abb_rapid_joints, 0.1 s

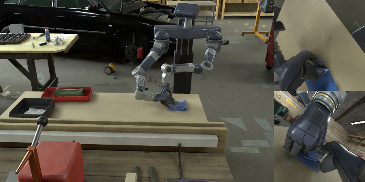R joints 39 57 -65 43 126 -88 -99, 546 -150 850, 0 62 -78, 0 78 62, 15, tips 15 32 125, 24 62 125, 6 61 126, -10 40 66, -21 39 60. L joints -25 73 -68 49 56 -92 -14, 447 -148 849, 3 60 -80, -17 79 59, 7, tips 15 -37 124, 23 -59 125, 6 -59 125, -10 -40 64, -21 -40 58. Torso joints 526. Base. Camera 2217 -292 1744, -90 -5 -43, -5 100 -1
T_ROB_R: MoveAbsJ [39.2,57.2,-65.0,43.4,125.8,-88.1,-98.5], vmax, fine, tool0;
T_ROB_R: g_MoveTo 14.7;
T_ROB_R: Set_thumb [15.1,31.8,124.6];
T_ROB_R: Set_index [23.6,61.5,125.4];
T_ROB_R: Set_middle [6.2,61.5,125.6];
T_ROB_R: Set_ring [-10.2,40.3,66.0];
T_ROB_R: Set_little [-21.2,39.2,59.7];
T_ROB_L: MoveAbsJ [-24.9,72.9,-67.8,49.1,55.7,-92.0,-14.1], vmax, fine, tool0;
T_ROB_L: g_MoveTo 7.3;
T_ROB_L: Set_thumb [14.9,-36.8,124.0];
T_ROB_L: Set_index [23.0,-58.9,124.8];
T_ROB_L: Set_middle [5.9,-59.3,125.1];
T_ROB_L: Set_ring [-9.6,-40.1,64.2];
T_ROB_L: Set_little [-21.3,-39.7,58.0];
Set_torso [526.2];
Set_base [0.0,0.0,0.0];

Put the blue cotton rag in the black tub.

T_ROB_R: MoveAbsJ [39.3,57.8,-64.6,41.9,125.9,-89.5,-99.2], vmax, fine, tool0;
T_ROB_R: g_MoveTo 14.6;
T_ROB_R: Set_thumb [15.0,31.4,124.4];
T_ROB_R: Set_index [23.5,61.7,125.5];
T_ROB_R: Set_middle [6.4,61.8,125.5];
T_ROB_R: Set_ring [-10.3,40.3,66.1];
T_ROB_R: Set_little [-21.6,39.3,59.0];
T_ROB_L: MoveAbsJ [-26.8,73.8,-67.3,46.7,55.9,-91.9,-14.4], vmax, fine, tool0;
T_ROB_L: g_MoveTo 7.2;
T_ROB_L: Set_thumb [15.2,-37.5,124.1];
T_ROB_L: Set_middle [5.9,-59.5,125.2];
T_ROB_L: Set_ring [-9.7,-40.0,64.2];
T_ROB_L: Set_little [-20.6,-39.9,57.4];
Set_base [0.0,0.1,0.0];
